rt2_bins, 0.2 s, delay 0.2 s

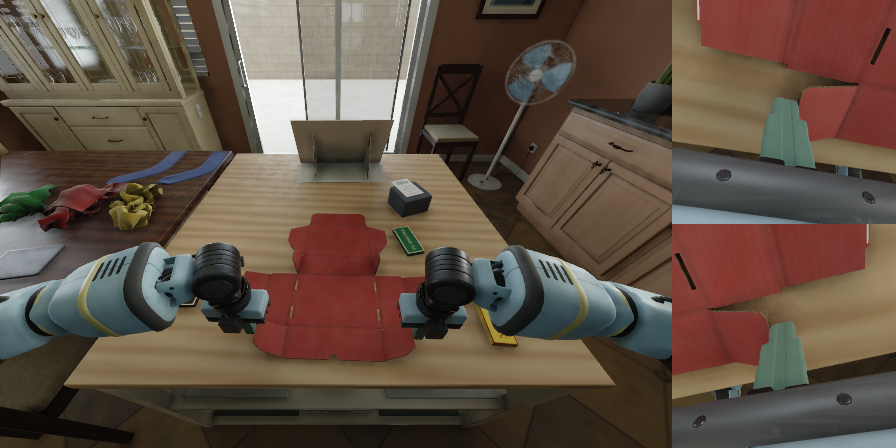R 411 -181 51, -1 -2 -100, -3 -100 2, 0. L 422 192 51, -1 0 -100, -3 -100 0, 0. Base. Head 0 42. Camera 205 0 558, 74 0 -67, 0 -100 0

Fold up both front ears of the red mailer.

0 128 127 120 128 128 128 255 129 129 120 128 128 128 255 128 128 128 128 128
